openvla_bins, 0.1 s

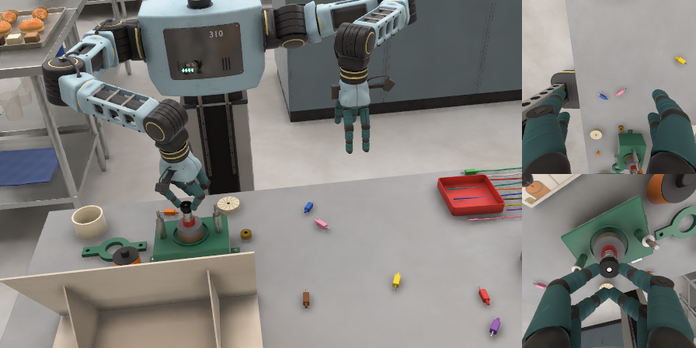R -160 54 1209, 12 71 70, -94 -14 30, 20, tips 18 -17 131, 19 19 131, -19 5 127, -19 -6 127. L 209 -97 1255, 6 82 57, 8 57 -82, 112, tips 19 66 131, 19 -66 131, -19 -66 131, -19 66 131. Base. Camera 885, -6 -82 -57

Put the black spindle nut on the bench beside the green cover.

125 129 128 125 90 102 12 128 128 128 128 128 128 128 128 128 128 128 128 128 128 128 128 128 128 255 128 128 128 128 128 128 128 128 128 128 128 128 128 128 128
